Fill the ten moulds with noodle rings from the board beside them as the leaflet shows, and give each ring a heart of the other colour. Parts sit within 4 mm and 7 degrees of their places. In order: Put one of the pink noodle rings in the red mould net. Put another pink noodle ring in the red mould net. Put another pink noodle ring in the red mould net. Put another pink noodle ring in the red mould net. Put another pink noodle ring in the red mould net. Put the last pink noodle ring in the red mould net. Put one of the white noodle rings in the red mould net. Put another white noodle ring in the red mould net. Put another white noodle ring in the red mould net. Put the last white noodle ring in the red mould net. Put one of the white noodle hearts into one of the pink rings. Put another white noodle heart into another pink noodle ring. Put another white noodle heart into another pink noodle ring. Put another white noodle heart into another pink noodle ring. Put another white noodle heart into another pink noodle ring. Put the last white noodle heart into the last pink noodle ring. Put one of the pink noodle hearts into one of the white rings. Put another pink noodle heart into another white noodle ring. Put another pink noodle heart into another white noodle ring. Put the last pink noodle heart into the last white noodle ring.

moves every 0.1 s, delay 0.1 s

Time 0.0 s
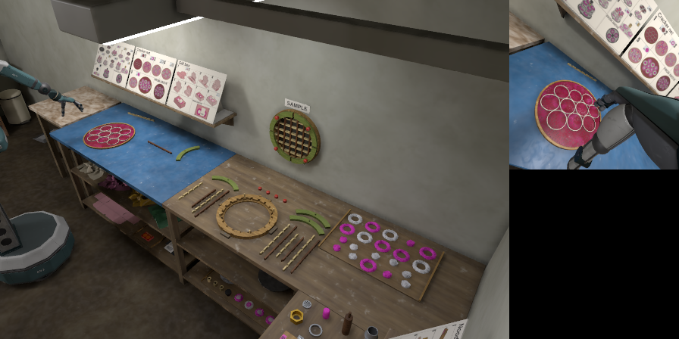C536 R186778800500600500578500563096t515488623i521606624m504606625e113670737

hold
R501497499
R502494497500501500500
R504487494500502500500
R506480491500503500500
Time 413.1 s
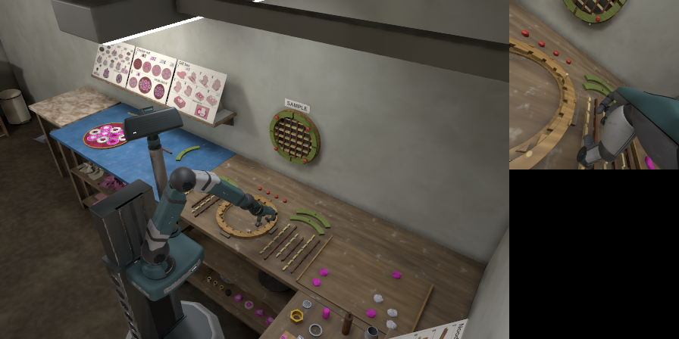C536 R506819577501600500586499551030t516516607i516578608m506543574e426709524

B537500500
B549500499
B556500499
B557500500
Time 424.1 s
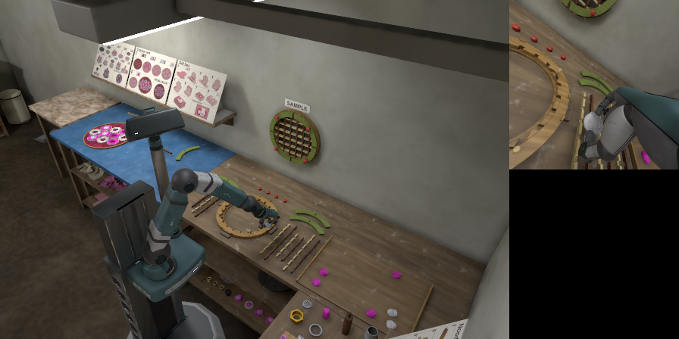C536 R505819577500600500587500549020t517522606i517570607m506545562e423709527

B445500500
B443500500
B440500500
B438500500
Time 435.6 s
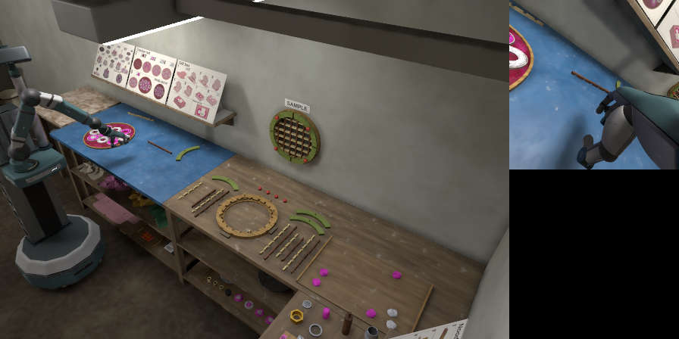C536 R273819755499600500590500544030t516516607i516578608m506543574e189709709

R504500492
R502500496500500500500
R501500499500500500500
hold
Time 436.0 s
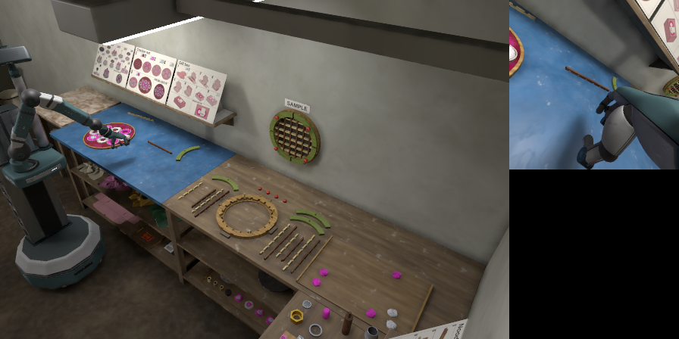C536 R275819753500600500590500543030t516516607i516578608m506543574e189709708

hold
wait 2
B503500500
B507500500
R500500499 B511500501
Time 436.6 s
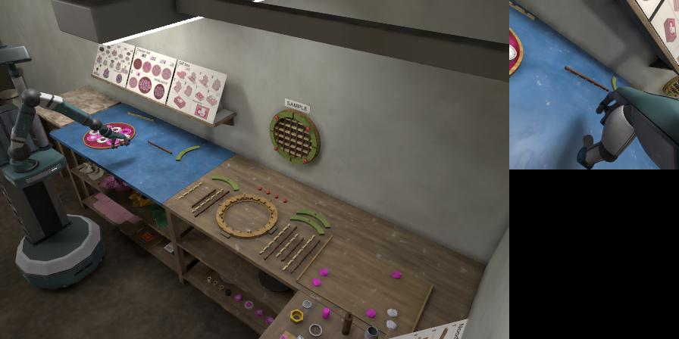C536 R276819752500600500590500543030t516516607i516578608m506543574e190709707

B515500501
B518500501
B522500500
B526500500
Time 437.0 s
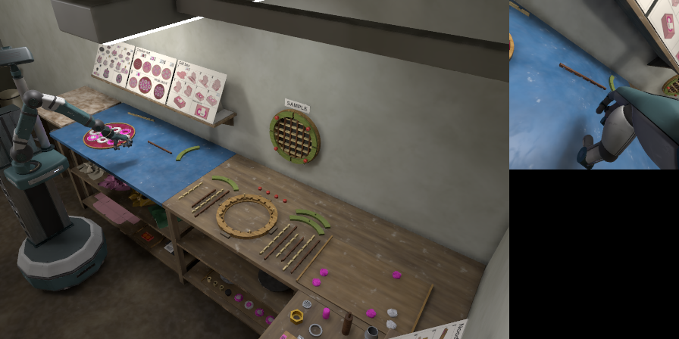C536 R281819748500600500590500543030t516516607i516578608m506543574e196709703

B529500501
B532500501
B536500501
B539500501
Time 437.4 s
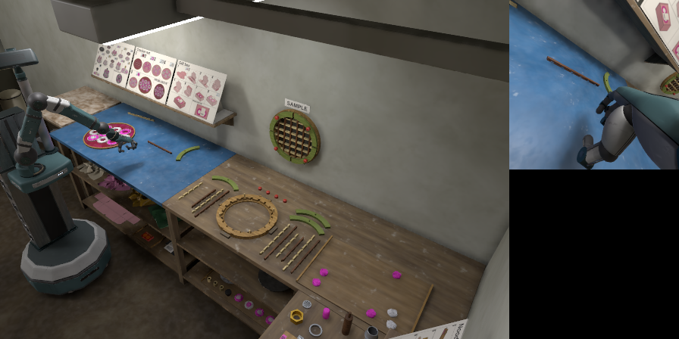C536 R294819738500600500590500543030t516516607i516578608m506543574e207709694

B543500501
B546500501
B548500501
B551500501
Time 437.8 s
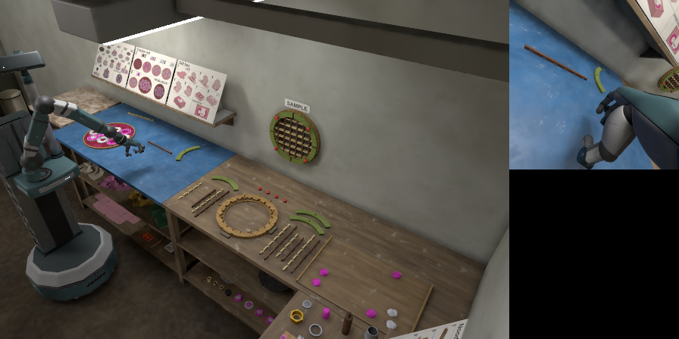C536 R308819728500600500590500543030t516516607i516578608m506543574e223709683

B554500502
B557500502
B559500502
B561500502
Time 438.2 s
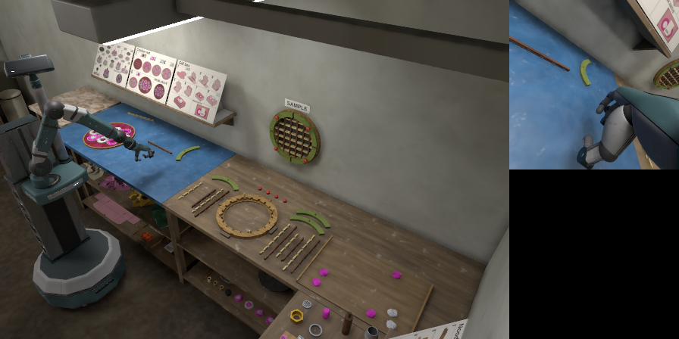C536 R327819714500600500590500544030t516516607i516578608m506543574e242709668

B564500502
B566500501
B567500501
B569500502
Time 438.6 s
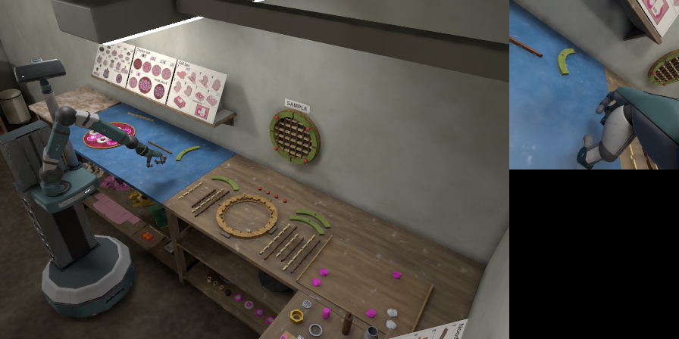C536 R353819695500600500590500544030t516516607i516578608m506543574e265709651

B571500502
B572500502
B573500502
B574500502
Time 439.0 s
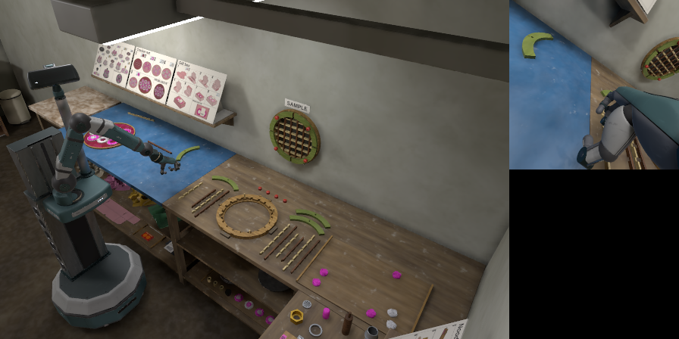C536 R377819677500600500589500545030t516516607i516578608m506543574e290709633

B576500502
B576500502
B576500502
B576500502
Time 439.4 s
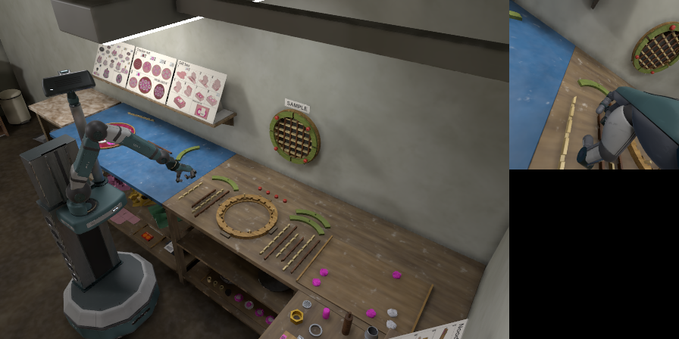C536 R401819660500600500589500545030t516516607i516578608m506543574e317709613

B576500502
B576501503
B576501503
B576500500
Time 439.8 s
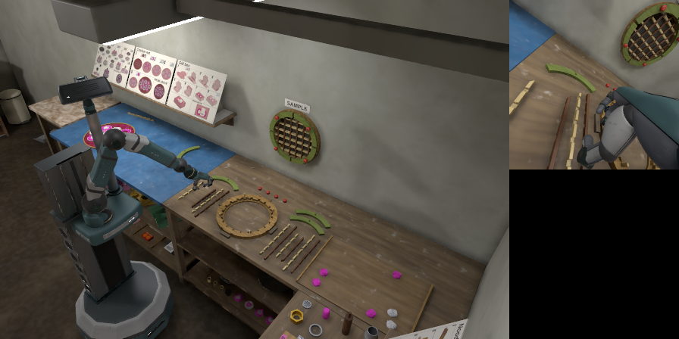C536 R430819640500600500589500546030t516516607i516578608m506543574e343709594

B575500499
B574500501
B573500502
B572500502
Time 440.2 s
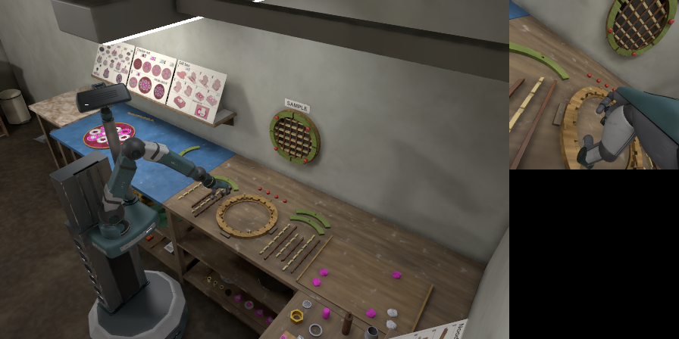C536 R456819621500600500589500546030t516516607i516578608m506543574e370709575

B570500502
B568500502
B567500502
B565500502
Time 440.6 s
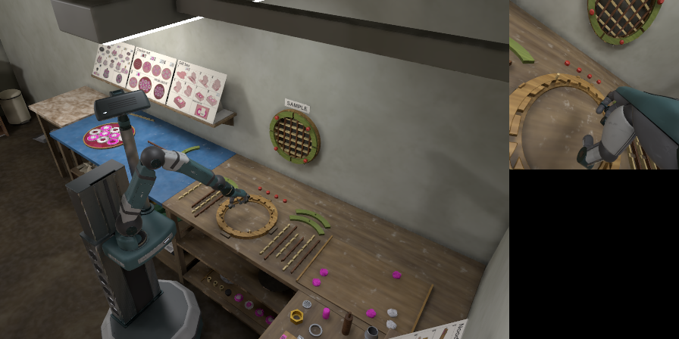C536 R477819606500600500588500547030t516516607i516578608m506543574e394709558

B563500502
B561501502
B559501502
B556500500
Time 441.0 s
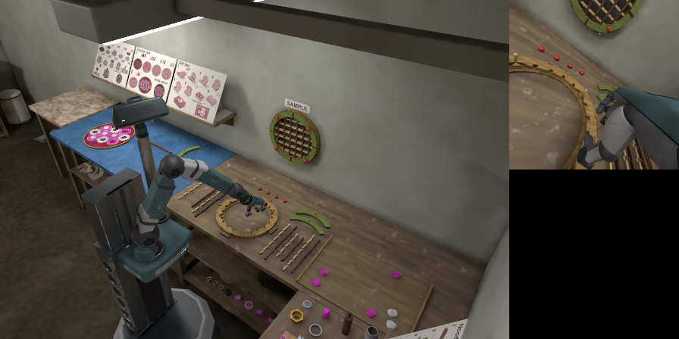C536 R499819592500600500588500548030t516516607i516578608m506543574e416709543

B553500499
B551500501
B548500501
B544500501
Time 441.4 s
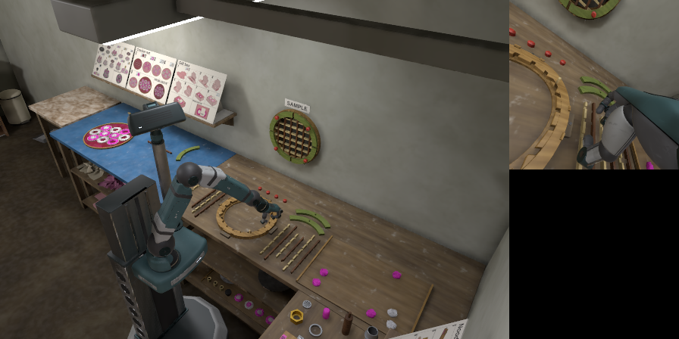C536 R517819579500600500588500547030t516516607i516578608m506543574e434709530

B541500501
B538500501
B535500501
B532500501
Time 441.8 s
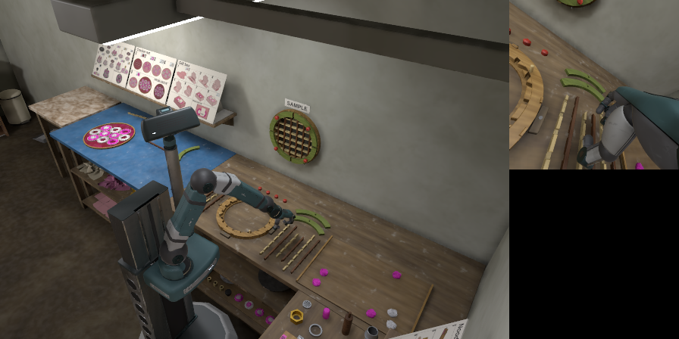C536 R531819570500600500588500548030t516516607i516578608m506543574e448709521

B528500501
B524500500
B521500500
B517500500
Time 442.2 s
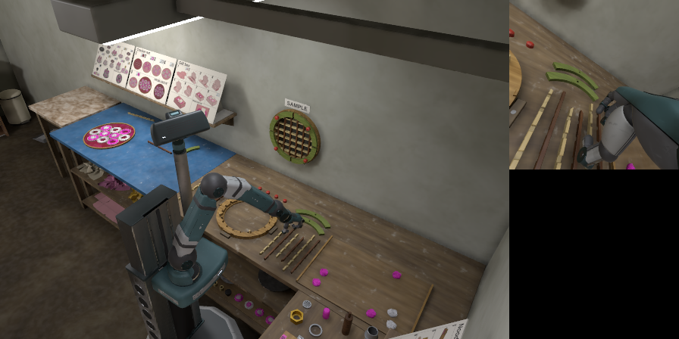C536 R540819564500600500588500548030t516516607i516578608m506543574e457709515

B514500501
B510500501
B506500500
hold
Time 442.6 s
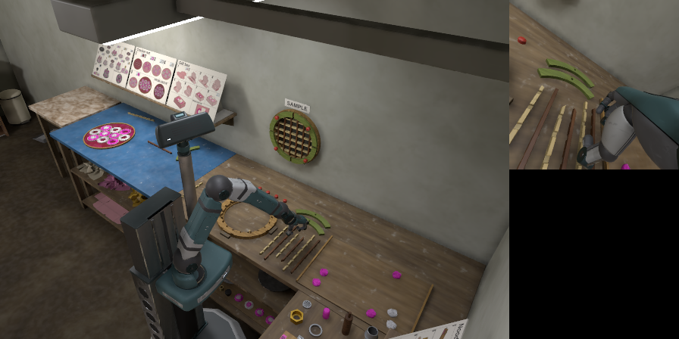C536 R543819562500600500588500548030t516516607i516578608m506543574e461709512

hold
hold
B505500496
B517500486
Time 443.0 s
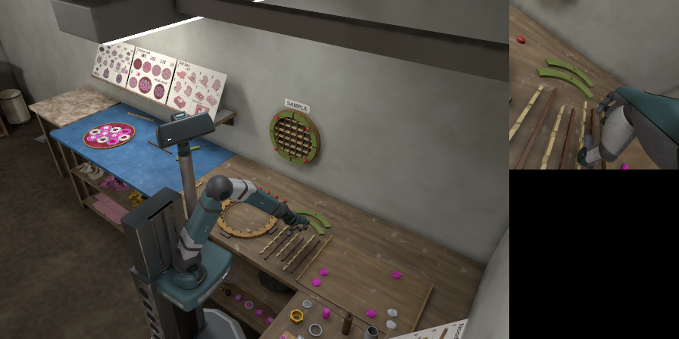C536 R544819561500600500588500548030t516516607i516578608m506543574e461709512

B531499474
R502501498 B538499466
B535499470
B523500480
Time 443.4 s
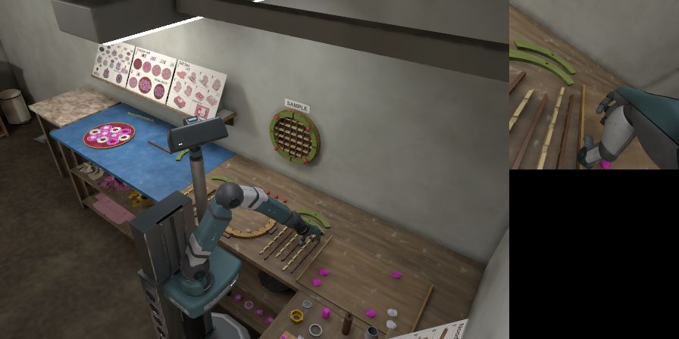C536 R561819540500600500592500540030t516516607i516578608m506543574e473709499

R498499502
hold
hold
hold
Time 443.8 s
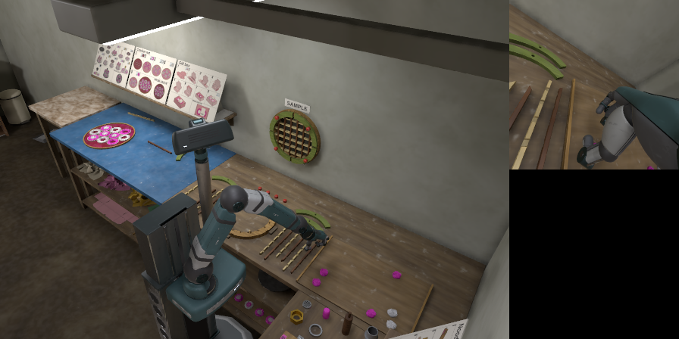C536 R562819538500600500592500539030t516516607i516578608m506543574e475709497

hold
hold
hold
hold
R503500495500501500500
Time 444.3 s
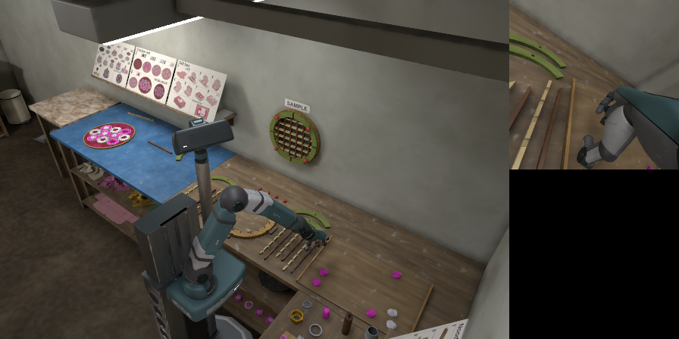C536 R562819538500600500592500539030t516516607i516578608m506543574e475709497

R508501490500503500500
R515502482500505500500
R521503473500506500500
R527505465500508500500
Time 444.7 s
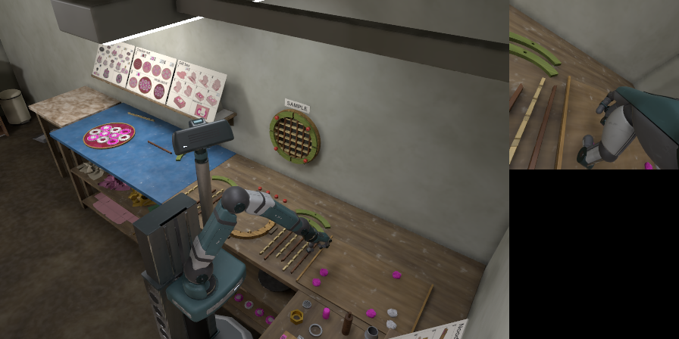C536 R567820532500600500594500534030t516516607i516578608m506543574e478711495

R532505459500510499500
R534505456500510499500
R534505454500509500500
R535505454500509500500
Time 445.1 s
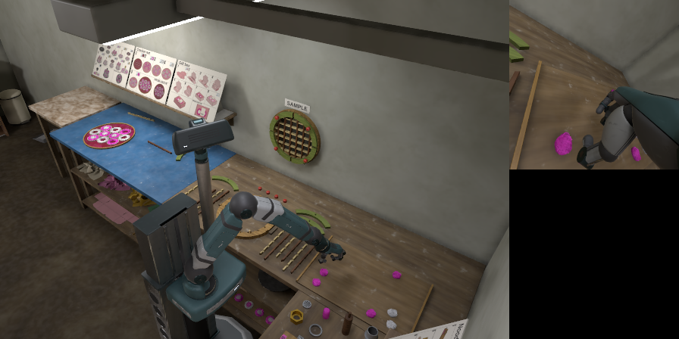C536 R581822516500600500598500520030t516516607i516578608m506543574e487715491

R535505454500509499500
R534505454500509499500
R534505454500508499500
R535505454499508499500
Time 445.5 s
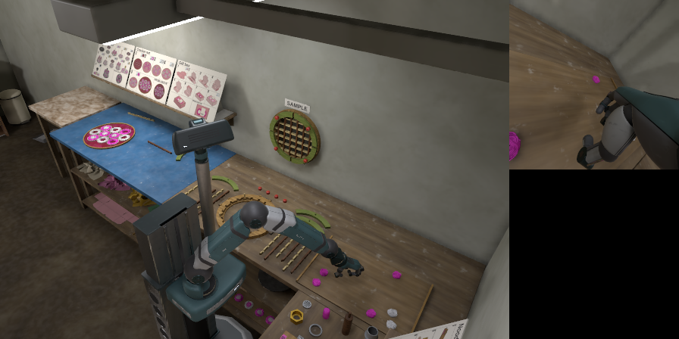C536 R596824497500600500600500507030t516516607i516578608m506543574e497723485

R535505454500507499500
R534505454500507500500
R533506455500507500500
R533507457500506499500
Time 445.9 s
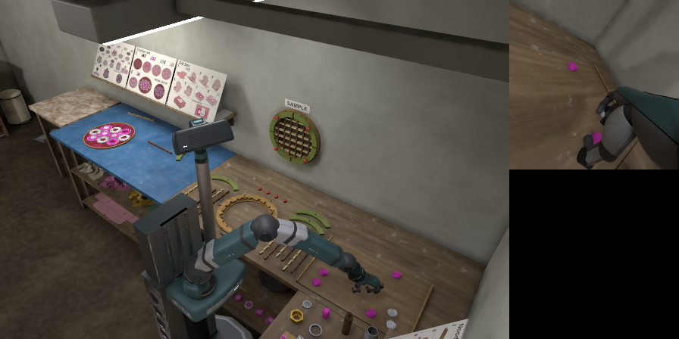C536 R614827476499600500600501494030t516516607i516578608m506543574e507734478

R531508459500505499500
R526509465500505499500
R520509473500504499500
R513508482
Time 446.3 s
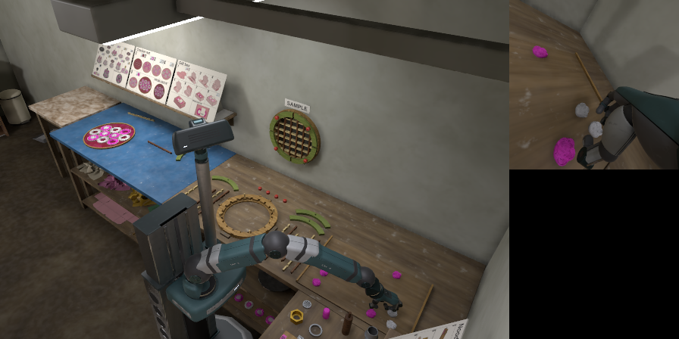C536 R625831462499600501599501487030t516516607i516578608m506543574e514747472

R507508489
hold
R501501499500500499500
hold
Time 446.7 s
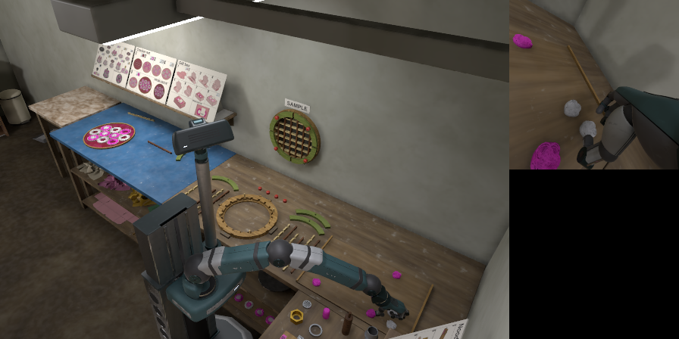C536 R627833459500600500599500486030t516516607i516578608m506543574e516751471

hold
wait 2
R500501498
R501503497
R502506496500501500500
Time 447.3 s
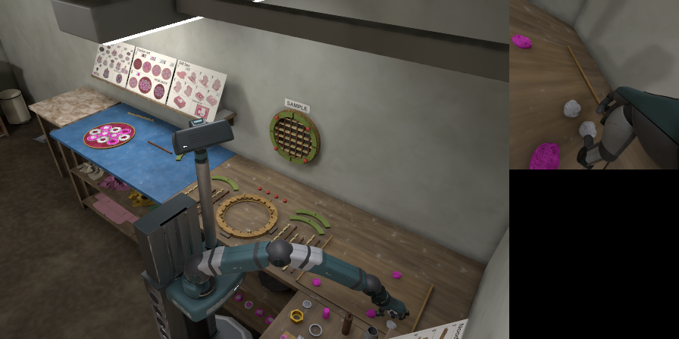C536 R628833458500600500599500486030t516516607i516578608m506543574e516751470

R502509495
R502512494
R501515495500501500500
R501515496
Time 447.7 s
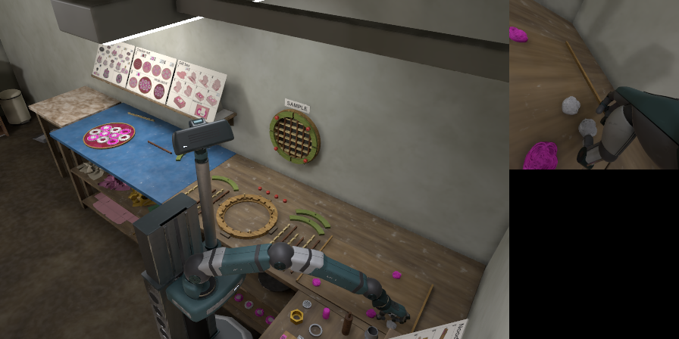C536 R629838456500600500599500485030t516516607i516578608m506543574e517755469

R501512497
R500509499
R500505499
hold
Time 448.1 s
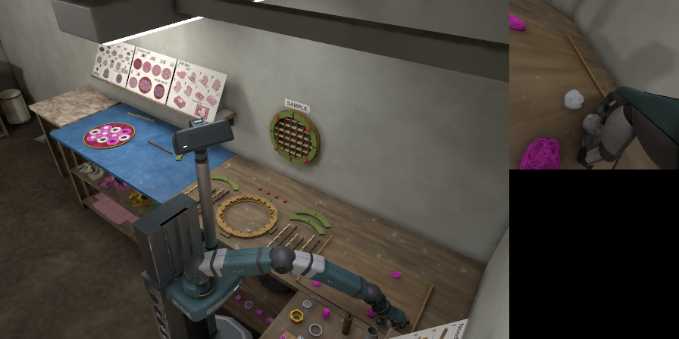C536 R629842456500600500599500485030t516516607i516578608m506543574e518758469

hold
hold
Rt500503499i500495500
Rt501504499
Rt501505499i500495500
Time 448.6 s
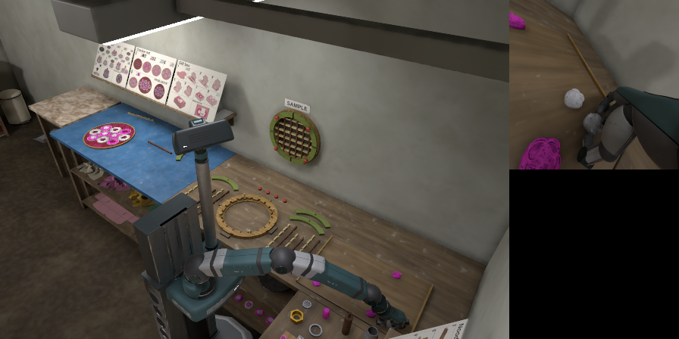C536 R629843455500600500599500484025t516519606i516574608m506543574e518758469

Rt501505500i501495500
Ri501495500
Rt499498500i500499499
Rt500500499i500498498m500500499
